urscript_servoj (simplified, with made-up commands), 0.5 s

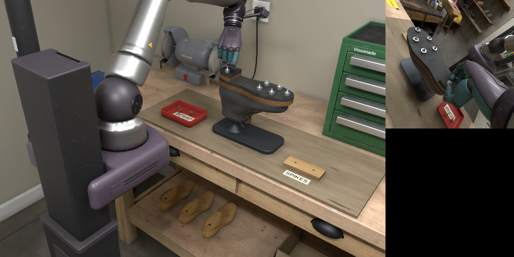R joints -18 49 -22 59 -2 106 148, 561 4 238, 0 0 -100, -86 -51 0, 8, tips 17 30 106, 18 62 108, 6 44 63, -10 41 57, -22 41 51. Torso joints 774. Base. Camera -453 -669 727, 66 55 -51, 65 -76 1
servoj([-0.3157, 0.8567, -0.3852, 1.0307, -0.0381, 1.8587, 2.5826])
rq_move(232)
set_thumb([0.017, 0.030, 0.106])
set_index([0.018, 0.062, 0.108])
set_middle([0.006, 0.044, 0.063])
set_ring([-0.010, 0.041, 0.057])
set_little([-0.022, 0.041, 0.051])
set_torso([0.774])
set_base([0.000, 0.000, 0.0000])

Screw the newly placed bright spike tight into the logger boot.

servoj([-0.4251, 0.5037, -0.2675, 1.5879, -0.5786, 1.1151, 1.8067])
rq_move(217)
set_thumb([0.017, 0.026, 0.106])
set_index([0.017, 0.068, 0.108])
set_middle([0.006, 0.043, 0.074])
set_ring([-0.010, 0.040, 0.065])
set_little([-0.021, 0.039, 0.059])
set_base([0.000, 0.000, 0.0002])
